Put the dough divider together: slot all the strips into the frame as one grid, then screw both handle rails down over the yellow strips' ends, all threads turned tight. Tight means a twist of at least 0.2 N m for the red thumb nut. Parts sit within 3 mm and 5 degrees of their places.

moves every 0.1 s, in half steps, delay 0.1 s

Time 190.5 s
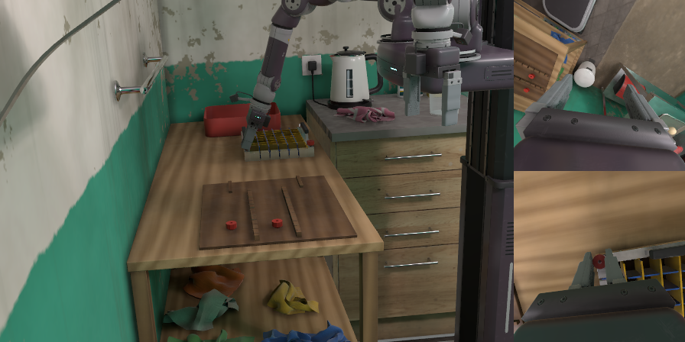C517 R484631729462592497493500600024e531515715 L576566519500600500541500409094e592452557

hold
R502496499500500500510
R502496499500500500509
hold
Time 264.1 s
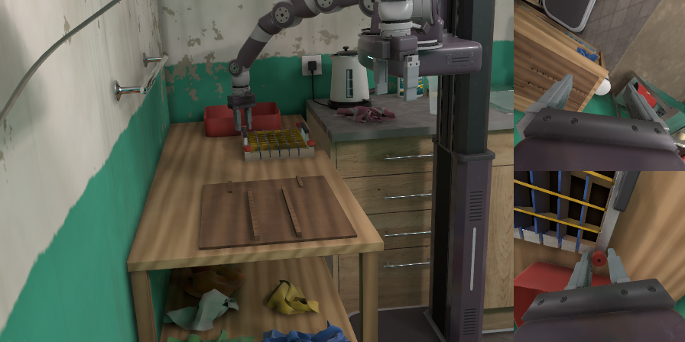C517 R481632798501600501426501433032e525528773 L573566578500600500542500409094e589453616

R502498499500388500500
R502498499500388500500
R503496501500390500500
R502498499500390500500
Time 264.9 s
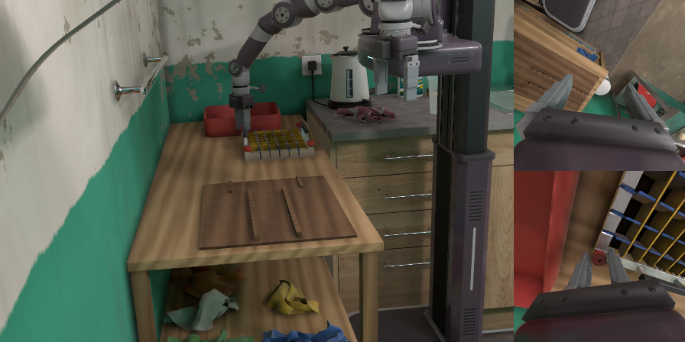C517 R481632798501600500566500425032e525528773 L573566578500600500542500409094e589453616

R502498499500402500481
R503498501500478500500
R502498499500560500500
R502498499500600500500
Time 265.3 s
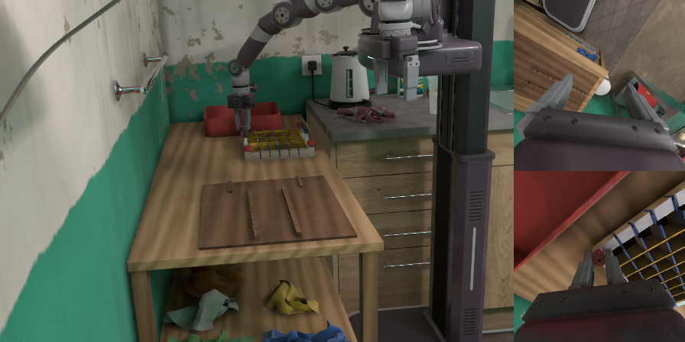C517 R481632798501600500589499455024e525528773 L573566578500600500542500409094e589453616

R502498499500606500500
R502498499500606500500
R502498499500606500500
R502498499500608500500
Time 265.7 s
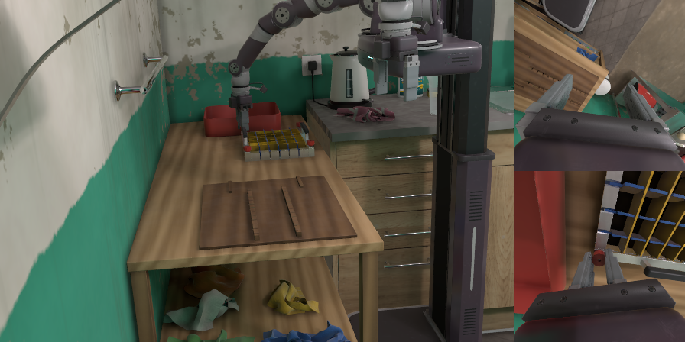C517 R481632798501600500522500402024e525528773 L573566578500600500541500409094e589453616

R502498499500608500500
R502498499500606500500
R502498499500606500500
R502498499500606500500
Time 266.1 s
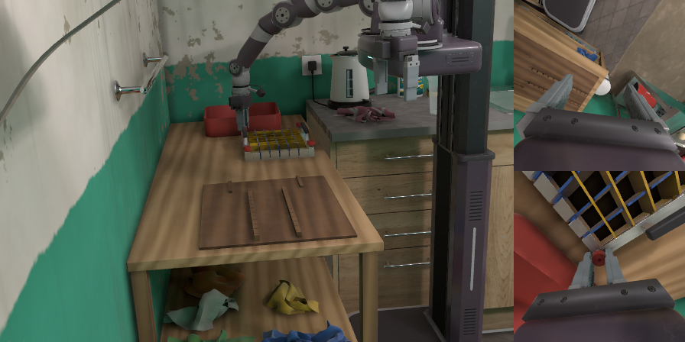C517 R481632798500600500446500416024e525528773 L573566578500600500541500409094e589453616

R502498499500606500500
R502498499500606500500
R502498499499606498500
R502498499499604498500
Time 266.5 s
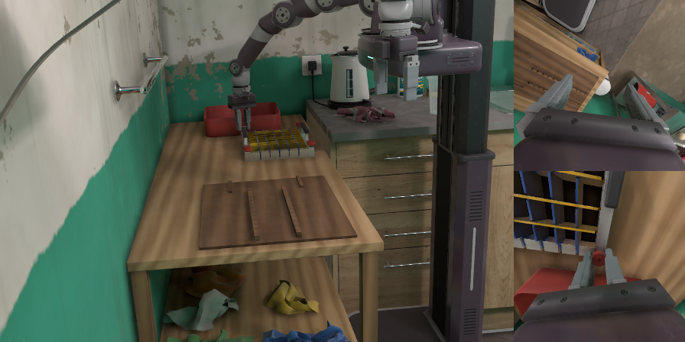C517 R481632798500600500405500470024e525528773 L573566578500600500541500409094e589453616

R502498499500606500500
R502498499500606500500
R502498499500606500500
R502498499500606500500
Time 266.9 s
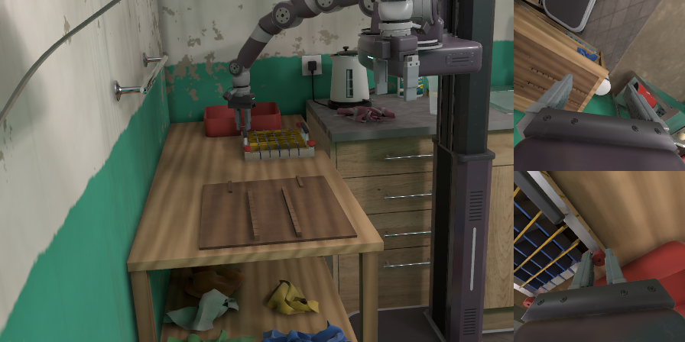C517 R481632798500600500416500555024e525528773 L573566578500600500541500409094e589453616

R502498499500606500500
R502498499500606500500
R502498499500606500500
R502498499500606500500
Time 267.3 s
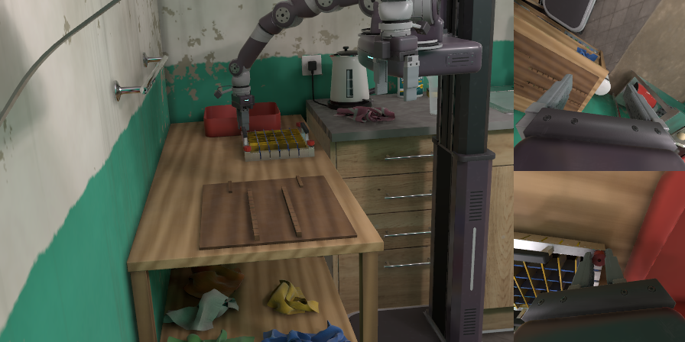C517 R481632798500600501480500598024e525528773 L573566578500600500542500409094e589453616

R502498499500600500500
R502498499500562500500
hold
R502498499500504500500
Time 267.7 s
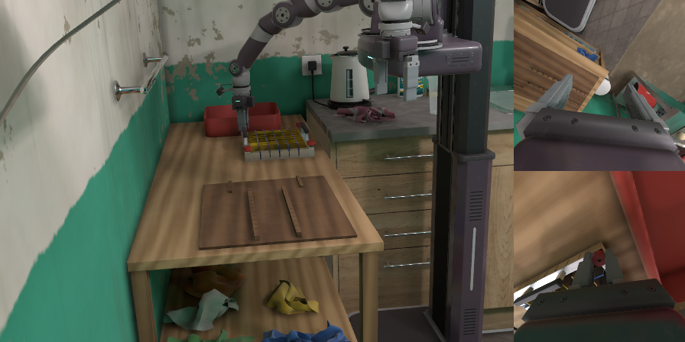C517 R481632798500600501527499596024e525528773 L573566578500600500541500409094e589453616

hold
hold
R502498499500454500510
R502498499500406500508
R502498499500390500500
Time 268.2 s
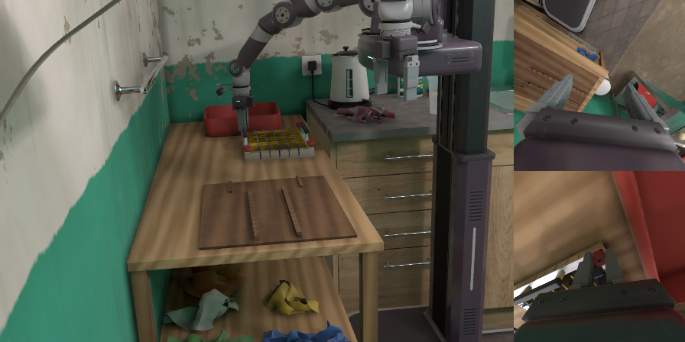C517 R481632798501600501515499599034e525528773 L573566578500600500542500409094e589453616

R500498500500390500500
R502498499500386500500
R502498499498386501500
R502498499497388499500
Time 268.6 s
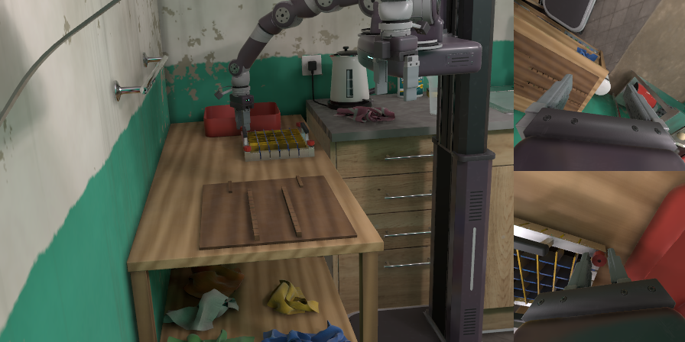C517 R481632798500600501437500578032e525528773 L573566578500600500542500409094e589453616

R503498501500388500500e496498501
R502498499500388500500
R502498499500390500500
R502498499500388500500
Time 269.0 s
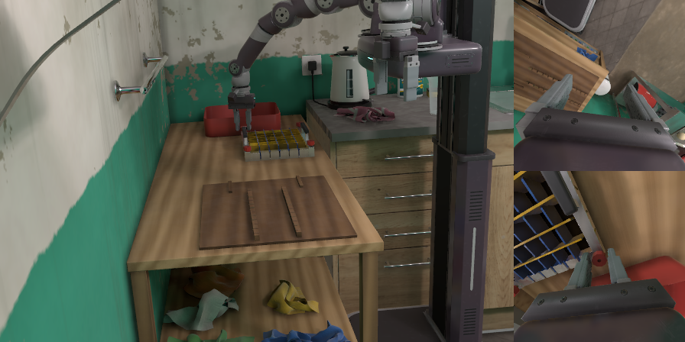C517 R481632798501600500400501505032e525528773 L573566578500600500542500409094e589453617

R502498499500386500500
R502498499500388500500
R504498499500388500500
R504498499500388500500
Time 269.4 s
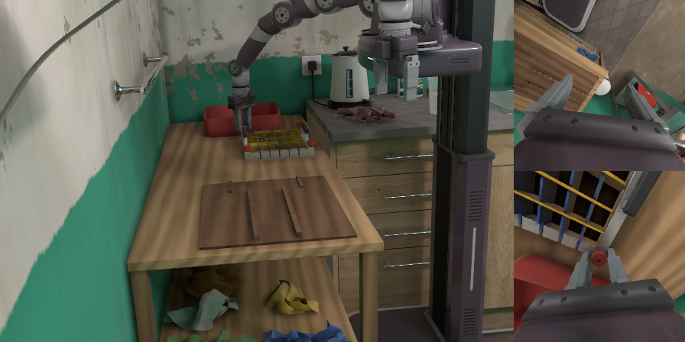C517 R481632798501600501430501429032e525528773 L573566578500600500542500409094e589453617

R502498499500390500500
R500498500500388500500
R502498499500386500500
R502498499500388500500
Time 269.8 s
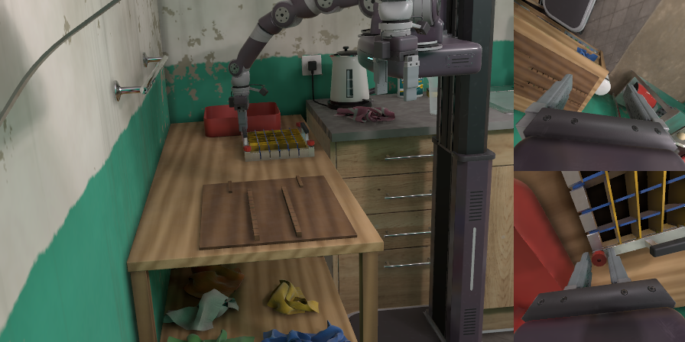C517 R481632798501600501516500401032e525528773 L573566578500600500542500409094e589453617

R503498501500390500500
R503498501500388500500
R502498499500388500500
R502498499500388500500
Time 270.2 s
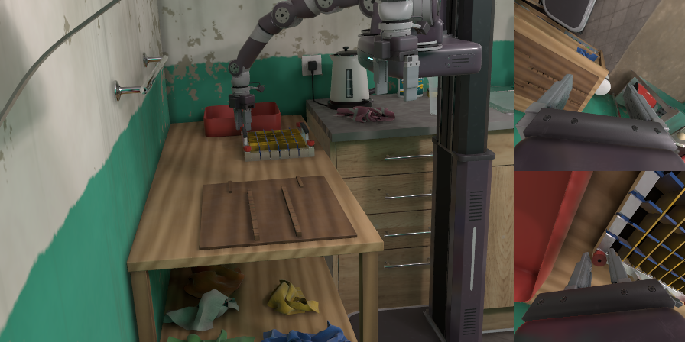C517 R481632798501600500578500437032e525528773 L573566578500600500542500409094e589453617

R502498499500388500500
R502496499500388500500
R502496499500388500500
R502498499498388501500
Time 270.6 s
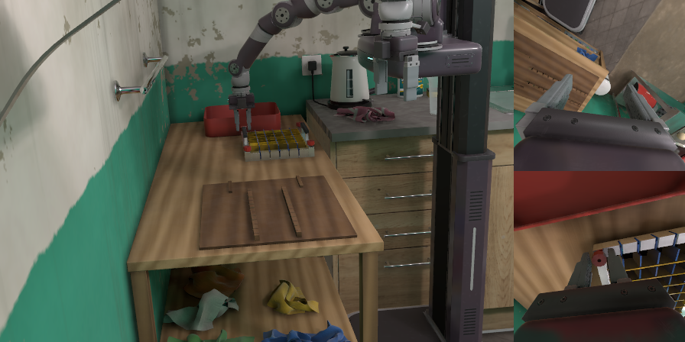C517 R481632798501600501599499516032e525528773 L573566578500600500542500409094e589453617

R502498499498404501481
R501498502501480502500
R500498500501564502500
R500498500500606500500
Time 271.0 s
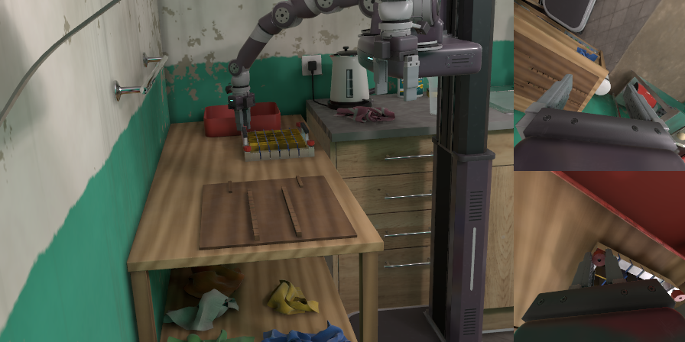C517 R481632798501600500581499559023e525528773 L573566578500600500542500409094e589453617

R500498500500612500500
R503498501502612499500
R503498501502612499500
R503498501502612499500
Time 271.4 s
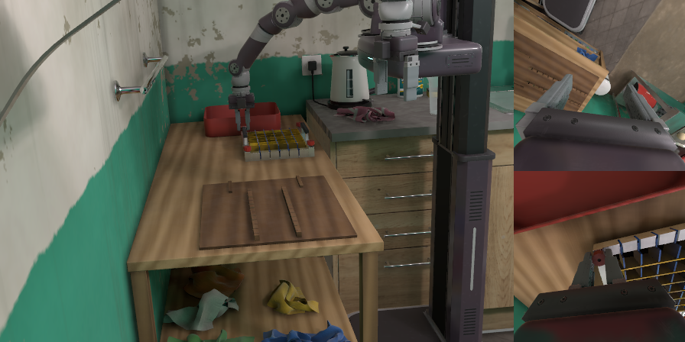C517 R481632798501600500598499480023e525528773 L573566578500600500541500409094e589453617

R503498501500610500500
R503498501500612500500
R503498501499612498500
R502498499499612498500
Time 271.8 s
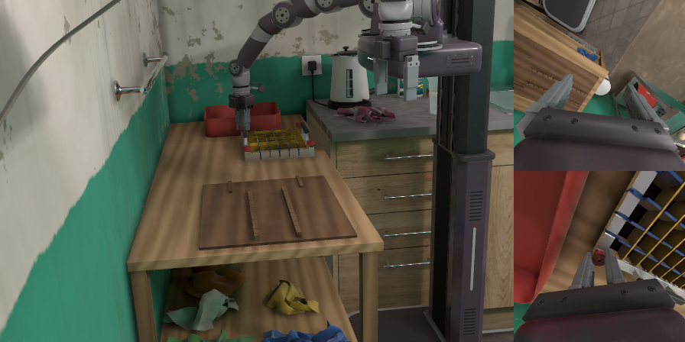C517 R481632798500600500560500420023e525528773 L573566578500600500542500409094e589453617

R502498499500614500500
R504498499500612500500
R504498499499612498500
R504498499499610498500
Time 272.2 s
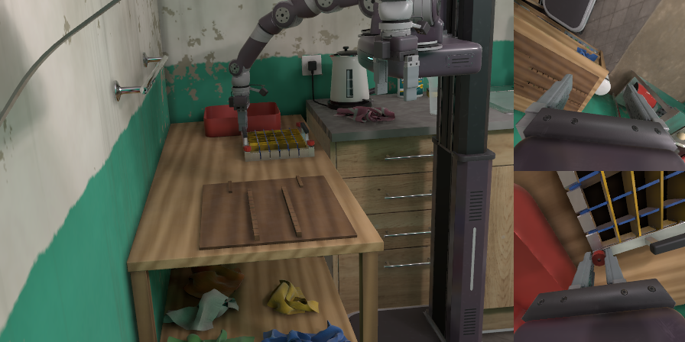C517 R481632798500600501480501402023e525528773 L573566578500600500542500409094e589453617

R504498499500612500500
R504498499500614500500
R504498499500612500500
R502498499500612500500
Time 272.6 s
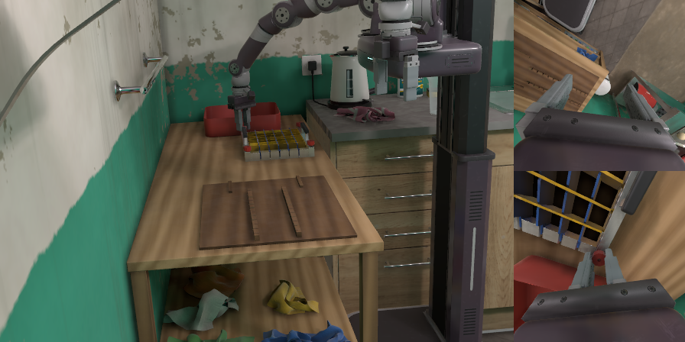C517 R481632798501600501409501458023e525528773 L573566578500600500542500409094e589453617

R502498499500614500500
R502498499500612500500
R502498499500612500500
R502498499500614500500
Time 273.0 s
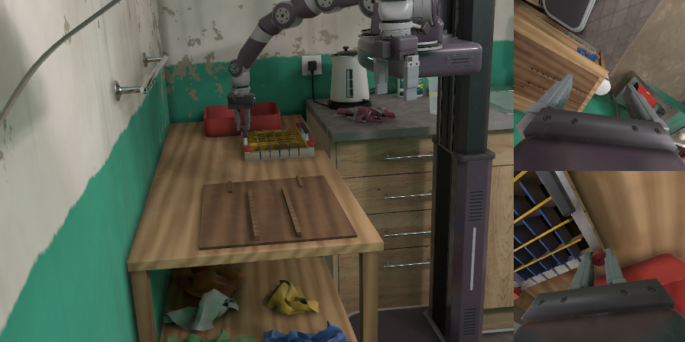C517 R481632798501600500408501539023e525529773 L573566578500600500542500409094e589453617

R501498497500612500500
R502498499500612500500
R502498499500612500500
R502498499500614500500
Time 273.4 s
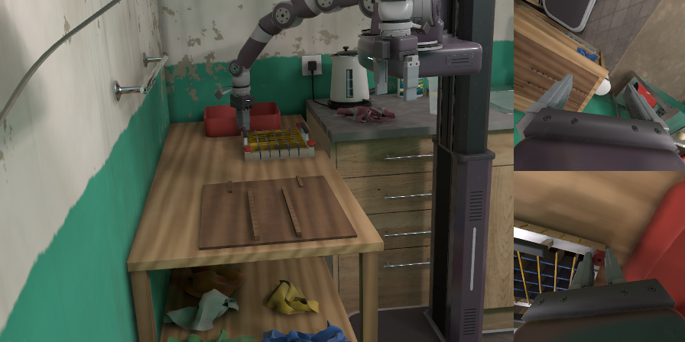C517 R481632798501600500457500590023e525528773 L573566578500600500541500409094e589453617

R500498500500604500500
R500498500500566500500
R500498500500524500500
hold
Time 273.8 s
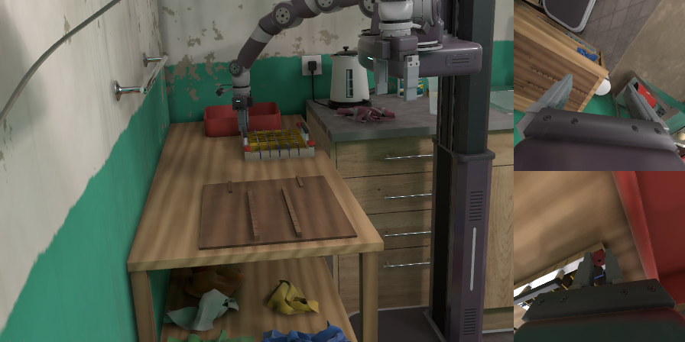C517 R481632798501600501527499596023e525529773 L573566578500600500542500409094e589453617

hold
R500498500500452500510
R500498500498406501509
R502498499498388501500
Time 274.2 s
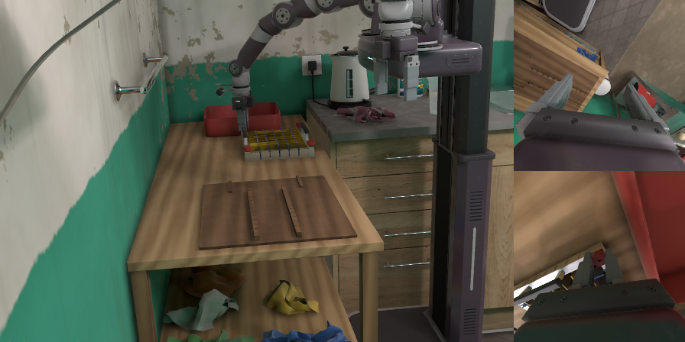C517 R481632798501600501515499599033e525529773 L573566578500600500542500409094e589453617

R502498499500386500500
R504498499500388500500
R504498499500388500500
R503498501498388501500
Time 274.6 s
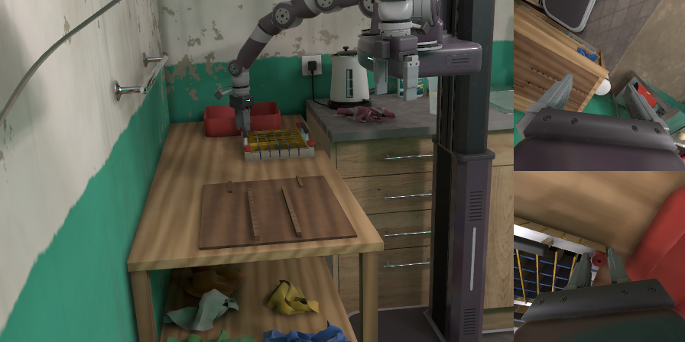C517 R481632798501600501437500577032e525529773 L573566578500600500542500409094e589453617

R502498499498386501500
R502498499500388500500e494494502 Le499500498
R502498499500386500500
R502498499500386500500
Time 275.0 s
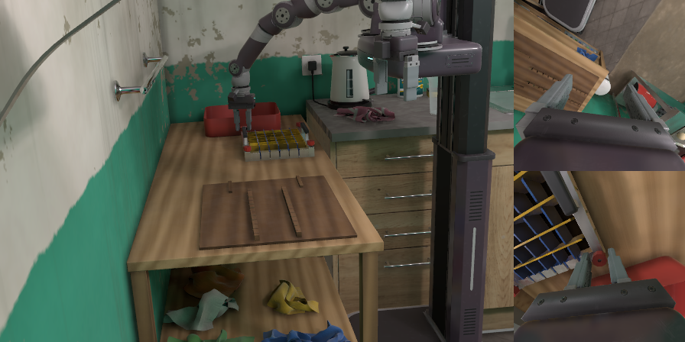C517 R481632798501600501400501494032e525528773 L573566578500600500542500409094e589453617

R502496499500388500500
R502498499500388500500
R502498499500388500500
R502498499500388500500
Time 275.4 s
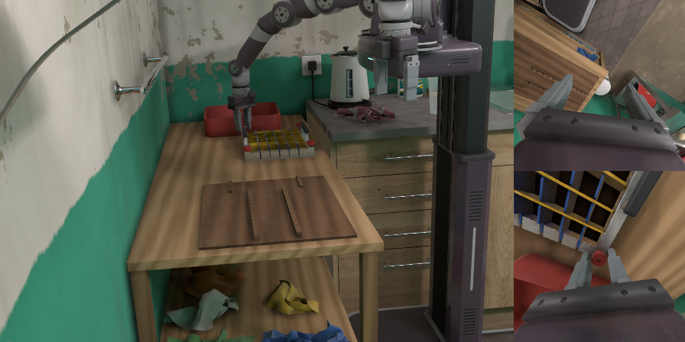C517 R481632798501600501430501429032e525528773 L573566578500600500542500409094e589453617

R502498499500390500500
R502498499500388500500
R503498501500388500500
R503498501500388500500
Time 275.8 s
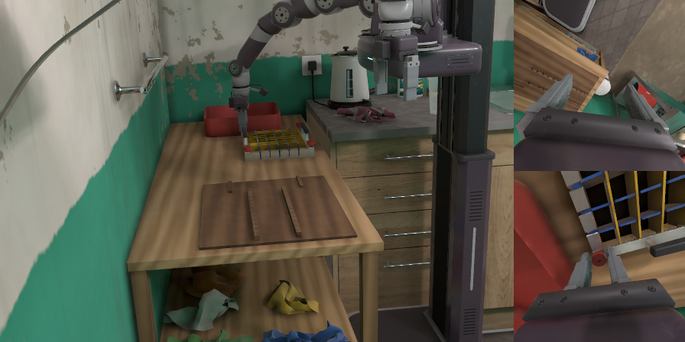C517 R481632798501600500516500401032e525528773 L573566578500600500542500409094e589453617

R502498499500388500500
R502498499500386500500
R502498499500388500500
R502498499500388500500
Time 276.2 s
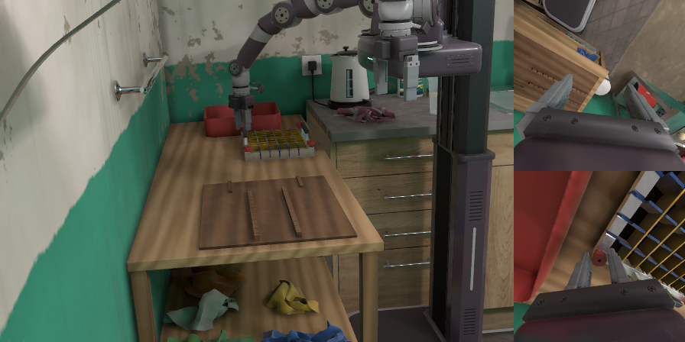C517 R481632798501600500578500438032e525528773 L573566578500600500542500409094e589453617

R502498499500388500500
R502496499500388500500
R502498499498388501500
R502498499498388501500
